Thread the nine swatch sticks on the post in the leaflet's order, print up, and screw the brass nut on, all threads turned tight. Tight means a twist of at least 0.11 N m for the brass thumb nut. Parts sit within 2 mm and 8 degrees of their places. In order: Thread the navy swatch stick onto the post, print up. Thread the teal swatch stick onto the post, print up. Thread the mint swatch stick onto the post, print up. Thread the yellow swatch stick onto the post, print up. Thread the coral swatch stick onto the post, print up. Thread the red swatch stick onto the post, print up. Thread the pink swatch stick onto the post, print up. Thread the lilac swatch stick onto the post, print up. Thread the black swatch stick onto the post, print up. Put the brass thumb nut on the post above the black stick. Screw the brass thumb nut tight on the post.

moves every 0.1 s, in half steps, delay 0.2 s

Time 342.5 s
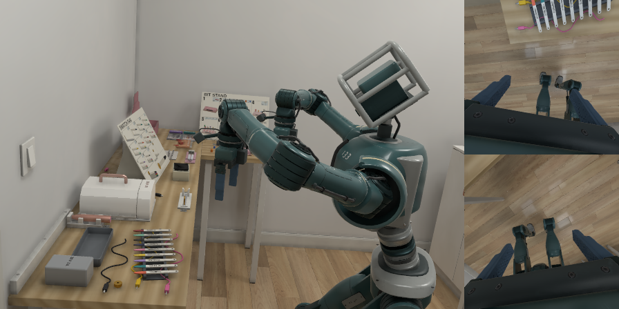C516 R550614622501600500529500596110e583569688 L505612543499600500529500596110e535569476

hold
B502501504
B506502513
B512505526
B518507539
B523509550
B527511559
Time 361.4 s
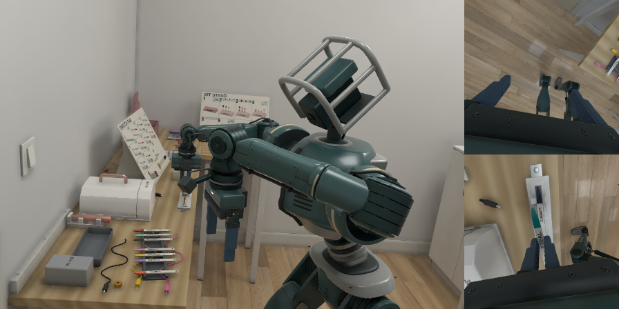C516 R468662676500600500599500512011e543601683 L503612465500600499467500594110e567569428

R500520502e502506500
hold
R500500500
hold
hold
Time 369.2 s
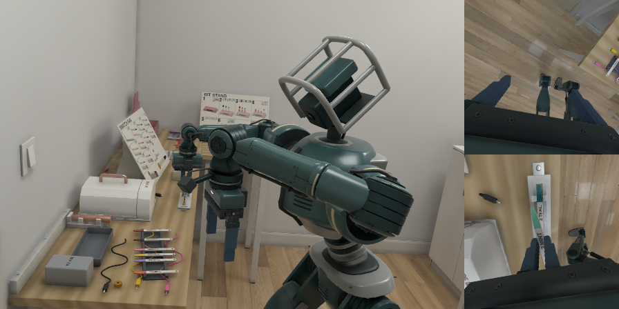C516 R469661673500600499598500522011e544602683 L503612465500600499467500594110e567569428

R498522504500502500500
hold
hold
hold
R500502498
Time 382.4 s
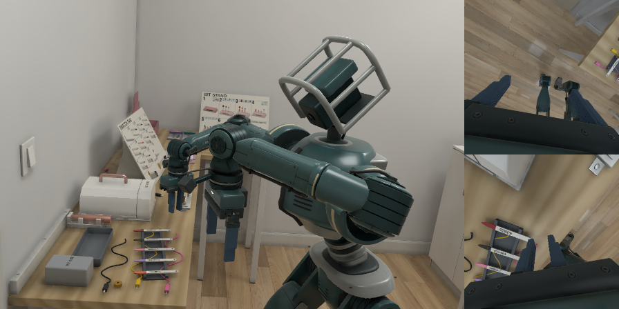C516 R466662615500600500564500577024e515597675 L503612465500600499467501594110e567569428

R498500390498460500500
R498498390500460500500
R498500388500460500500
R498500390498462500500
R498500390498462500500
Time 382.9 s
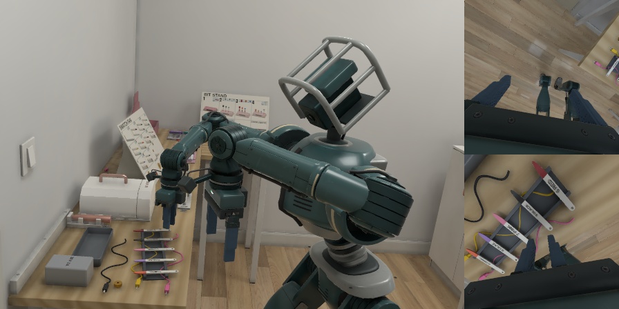C516 R465662584500600501531499595024e492593656 L503612465500600499467501594110e567569428

R498500390500460500500
R498500390500460500500e461498398
R497504396498464500500e471498402
R498514406498466500500
R499526430500474500500
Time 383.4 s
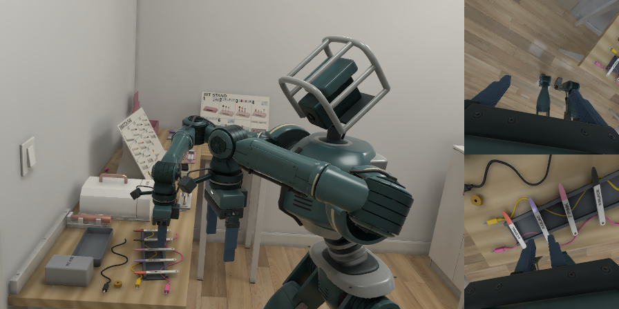C516 R464662557500600501498499600024e477592629 L503612465500600499467501594110e567569428

R498536464498488500500
R499532490
R500516500
R498504500500500502500
hold
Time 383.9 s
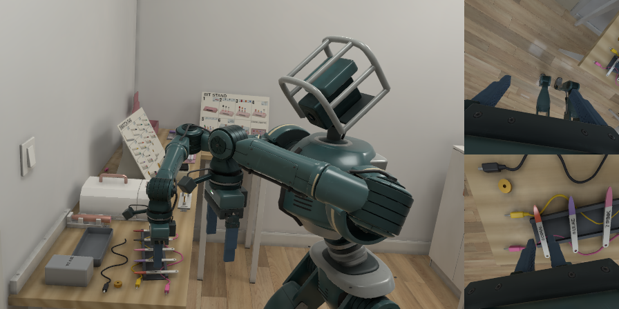C516 R463669541500600500479500598024e474596614 L503612465500600499467500594110e567569428

hold
R498516502
R498532502
R500534502
R500524500
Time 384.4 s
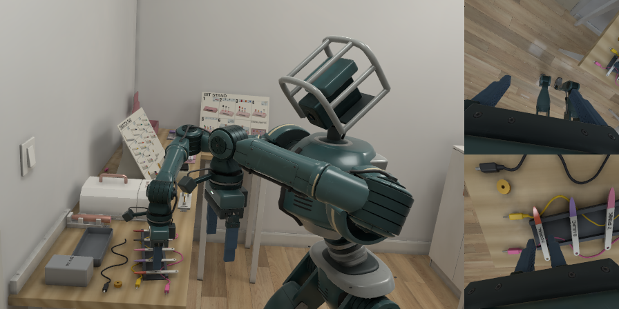C516 R463670542500600500479500598024e474597614 L504612465500600499467500594110e567569428

R500512500
hold
hold
R500500500500500500476
hold
hold
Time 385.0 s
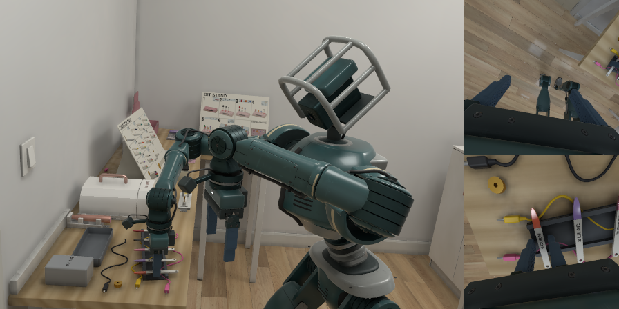C516 R463676542500600500479500598024e474600613 L503612465500600499467500594110e567569428

hold
hold
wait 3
R500474500
R501450508500502500500
R502436534500512500500
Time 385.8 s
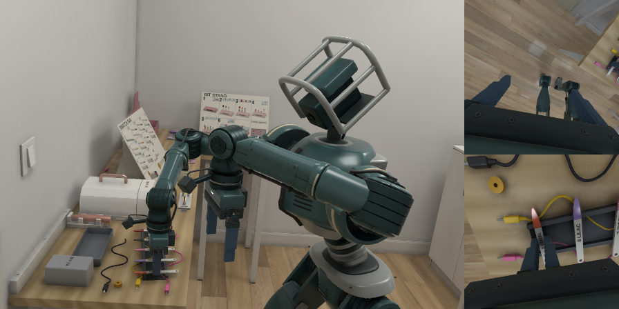C516 R463676542500600500479500598011e474600613 L503612465500600499467500594110e567569428

R501438564500524500500
R501460588500532498500
R501486604500536498500e529486598
R502498612502538500500
R504500610502540500500
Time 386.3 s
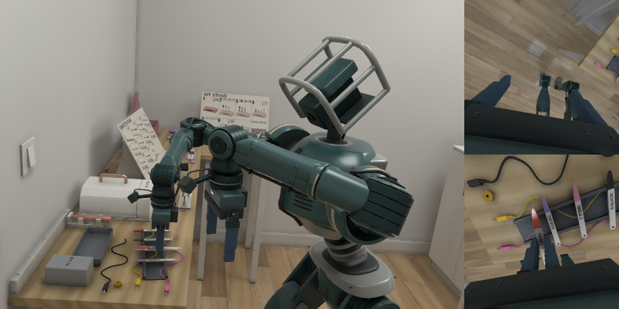C516 R463662554500600499495501600011e476593627 L503612465500600499467500594110e567569428

R504500610500540500500
R502500610500538498500
R502500610502538498500
R502500610502540500500
R504500610500540500500
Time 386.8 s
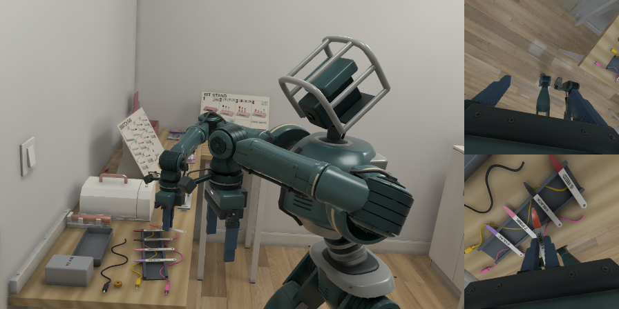C516 R464661585500600499532501595011e491593655 L503612465500600499467500594110e567569428

R504500610500538500500
R502500610502538500500
R502500610502538500500
R504500610502538500500
R504500610500540500500
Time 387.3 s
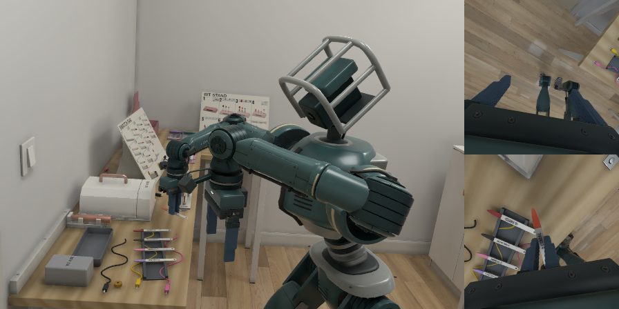C516 R466661612500600499562501579011e513596673 L503612465500600499467500594110e567569428

R504498610500540500500e569516523
R504498610500538500500e562518515
R504500610502538500500e554516512
R502500610502540500500e545510509
R504500610500540500500e537508506
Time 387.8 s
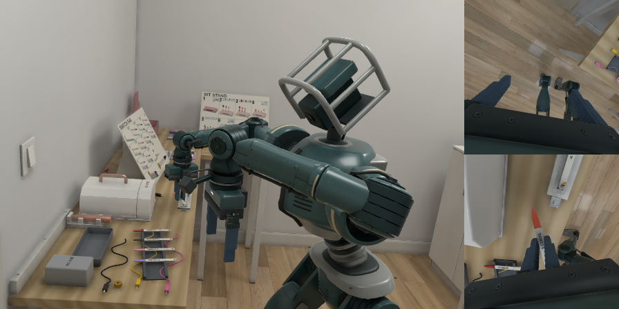C516 R467661646500600499588501547011e534600681 L503612465500600499467500594110e567569428

R504500608500538500500e533506505
R502504598502534500500e518506502
R503512584502530500500
R502524552500518500500
R500532520500508500500
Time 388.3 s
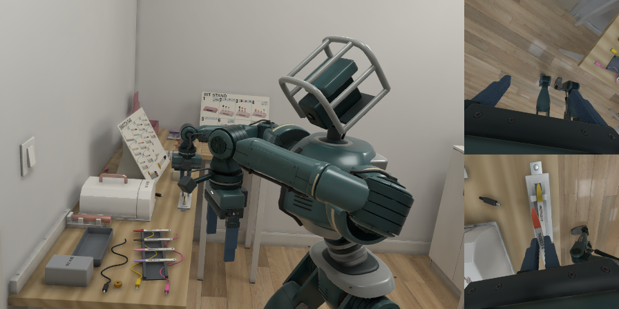C516 R468661675500600499599500513011e543603683 L504612465500600499467500594110e567569428

R498522504
hold
hold
hold
R500502498
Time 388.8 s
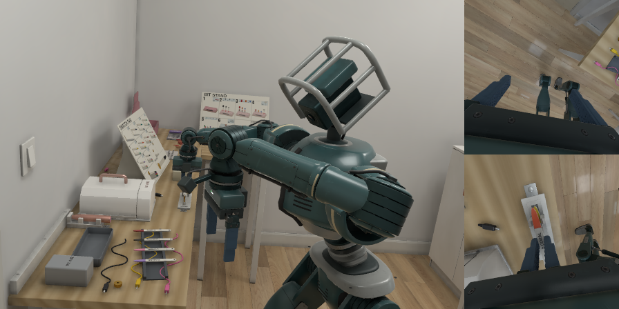C516 R469667683500600500600500504011e543602683 L503612465500600499467500594110e567569428

R500506498
R500508500
R500512500
R500520500
R500526500
R500524500
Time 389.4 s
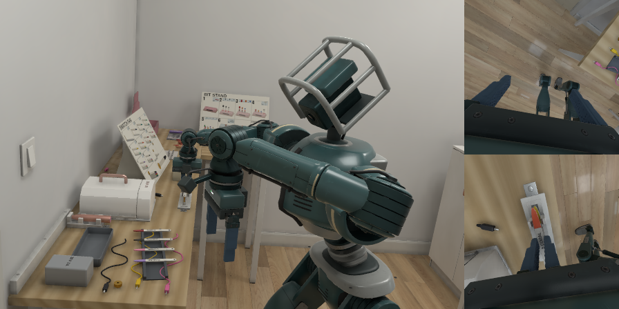C516 R468668682500600500600500504011e543602683 L503612465500600499467500594110e567569428

R500516500
R500508500
hold
hold
R500500500500498500513
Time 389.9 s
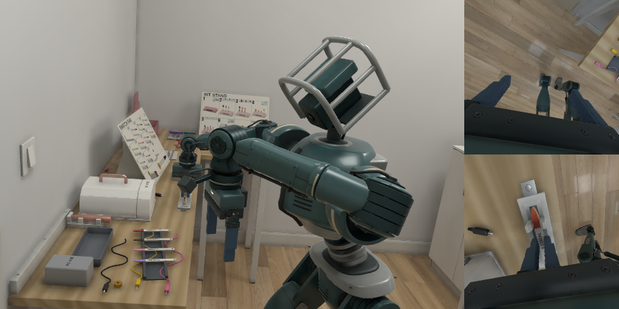C516 R469673683500600500600500503011e542602683 L503612465500600499467500594110e567569428

hold
R500500500500500500500
hold
R500496500
R500476500
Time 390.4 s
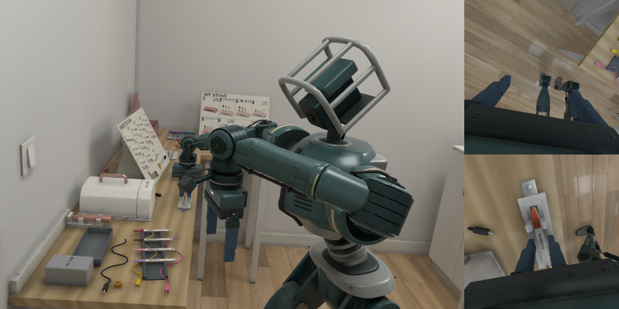C516 R469674683500600500600500504024e542602683 L503612465500600499467500594110e567569428

R499454494500496500500
R493448469500480500500e502504500
R483454437500460500500e486504498
R477472412500442500500
R475490398500434500500
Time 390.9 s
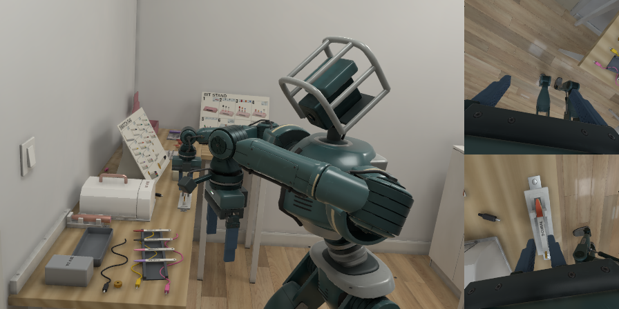C516 R467664678500600500599500515024e543602683 L504612465500600499467500594110e567569428

R475500394500432500500
R474500392500430500500
R474500392500430500500
R473500394500432500500
R473500394500432500500
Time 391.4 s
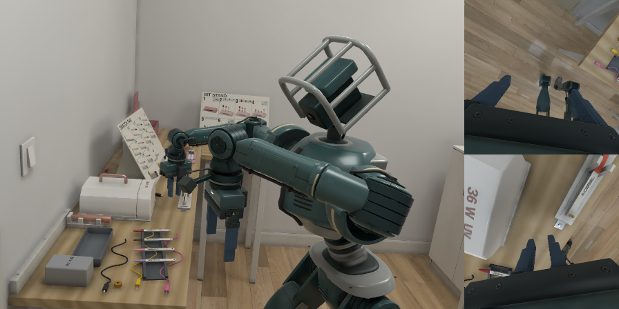C516 R460662650500600500570500571024e530599681 L503612465500600499467500594110e567569428

R475500394500430500500
R474500392500430500500
R475502394500434500500e424482448
R476512406500440500500e430482445
R480522422498448500500
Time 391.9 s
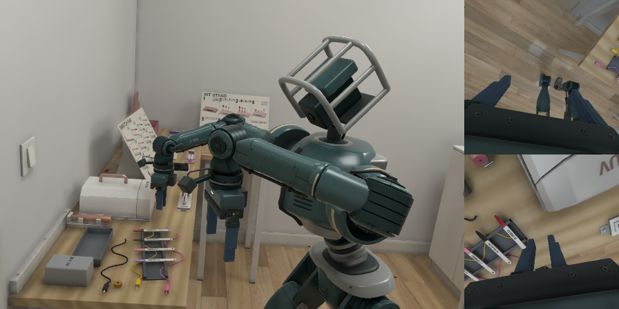C516 R453662623500600500517500598024e510596672 L503612465500600499467501594110e567569428

R489532453498468500500
R496536482500488500500
R500524496
hold
hold
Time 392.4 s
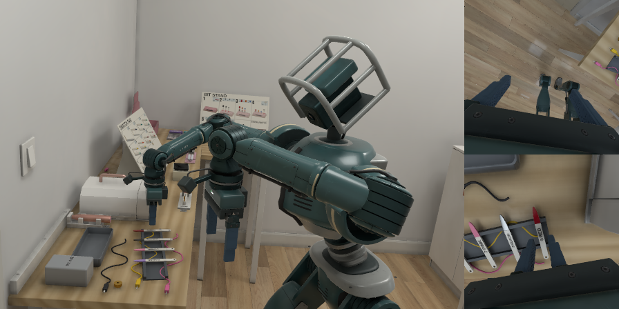C516 R449668606500600500479500598024e497595661 L503612465500600499467500594110e567569428

R500500502
hold
hold
hold
R500500502
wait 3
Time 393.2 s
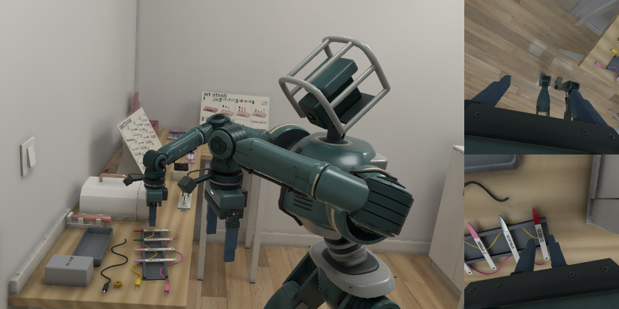C516 R449670606500600500479500598024e496595661 L503612465500600499467500594110e567569428

R502518500
R504532498
R502532498
R500522500
hold
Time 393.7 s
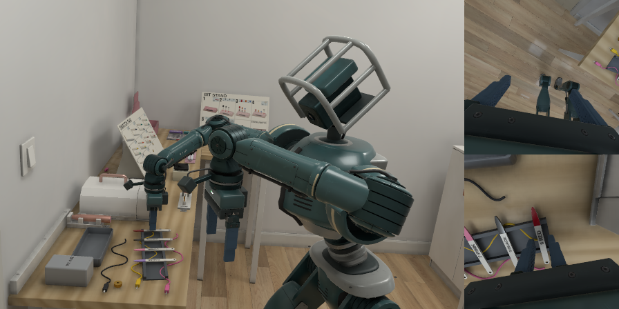C516 R449674606500600500479500598024e496596661 L503612465500600499467500594110e567569428

R500502500
R500500498500500500476
hold
hold
hold
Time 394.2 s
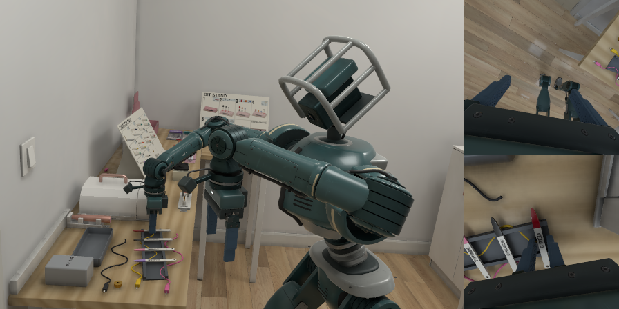C516 R449676606500600500479500598016e496597660 L503612465500600499467500594110e567569428

hold
hold
R500476502
R505450506498502500500
R516430518498514500500
R532424535500528500500
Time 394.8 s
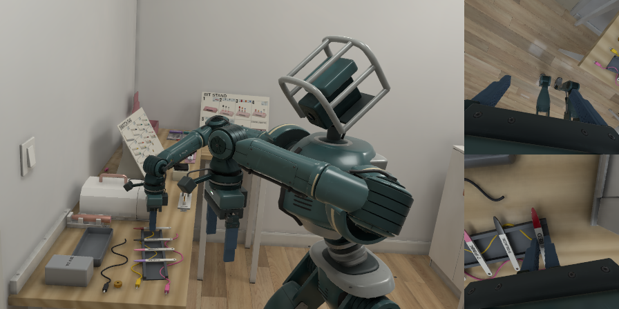C516 R449674606500600500479500598011e496597661 L503612465500600499467500594110e567569428

R550446555502540500500
R564474572500552498500
R569494581500560498500
R565500586500562500500
R558504590500564498500
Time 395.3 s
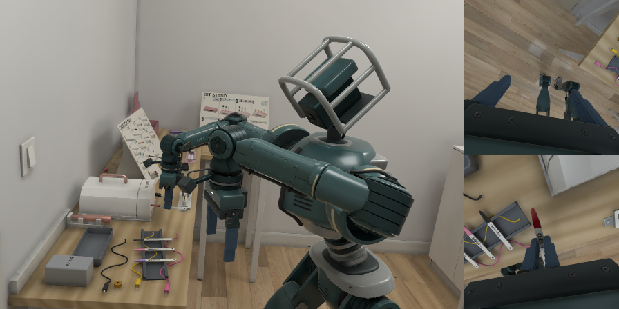C516 R462659620500600499515501599011e511596673 L503612465500600499467500594110e567569428

R548506595500566498500e600526530
R533506601500566498500e589526521
R519504603500566500500e576524512
R503504606502564500500
R489504606502562500500
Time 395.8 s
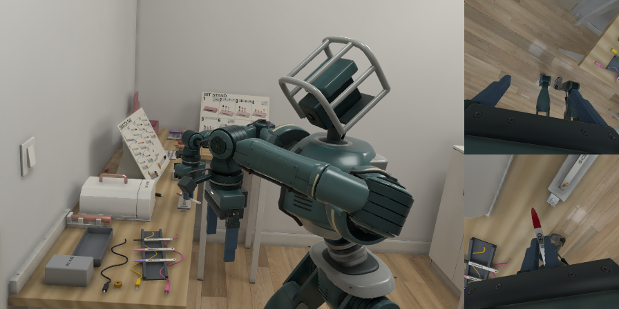C516 R475660646500600499570501571011e539602682 L504612465500600499467500594110e567569428

R479506603500560498500
R472504599500558500500e494504499
R472508592502552502500
R476514577502544502500
R485526546502526500500
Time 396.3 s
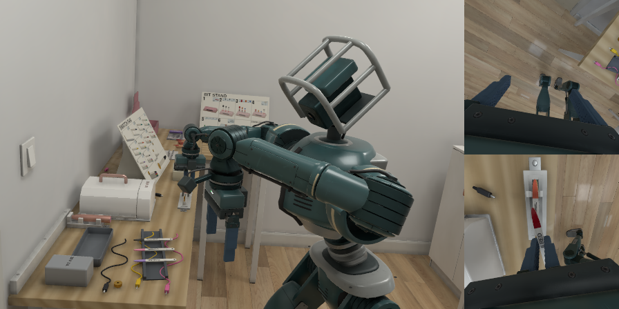C516 R471661674500600499598500521011e546604683 L503612465500600499467500594110e567569428

R492532517
R496522502
hold
hold
hold
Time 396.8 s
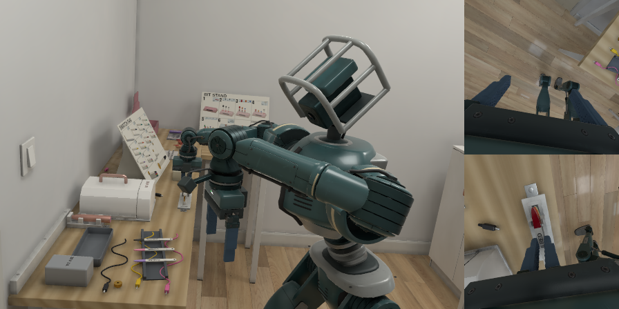C516 R468667683500600500600500504011e543603683 L503612465500600499467500594110e567569428

R500500500
hold
R500502498500502500500
R500504498
R500506498
R500510500
R500520500
R500526500
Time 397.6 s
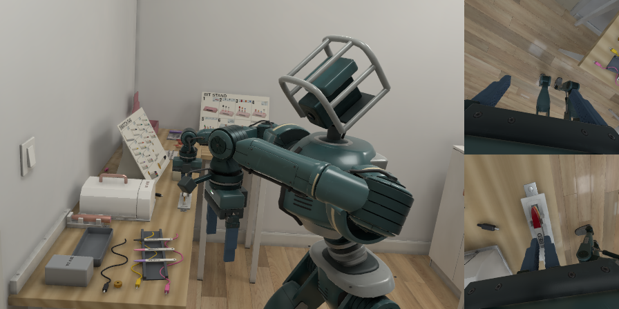C516 R469668682500600500600500504011e543603683 L503612465500600499467500594110e567569428

R500520500
R500512500
R500506500
hold
hold
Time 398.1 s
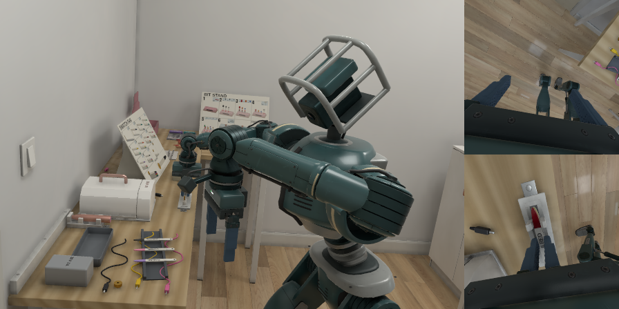C516 R469673683500600500600500504011e542602683 L503612465500600499467500594110e567569428

R500500500500500500513
hold
hold
hold
R500488500e502510500
R500466500
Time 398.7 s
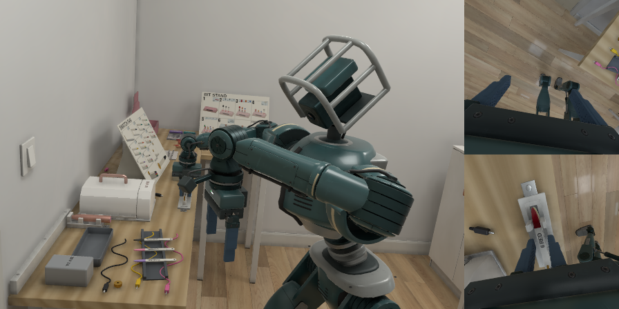C516 R469673683500600500600500504024e542602683 L503612465500600499467500594110e567569428

R498454484500494500500
R497452454500480500500
R494464426500466500500
R490484407500456500500
R489498399500454500500
